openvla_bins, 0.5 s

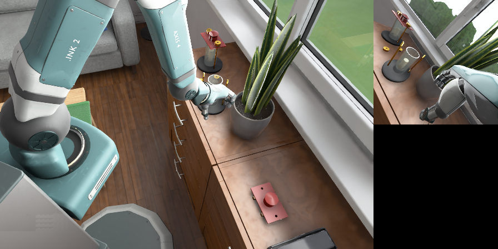R 99 -50 838, 12 57 81, 81 -53 25, 73, tips 15 3 125, 21 90 126, 4 90 126. Base. Camera 810, 3 -59 -80

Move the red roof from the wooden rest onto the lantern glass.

176 204 106 127 152 179 193 128 128 128 128 128 128 128 128 128 128 128 128
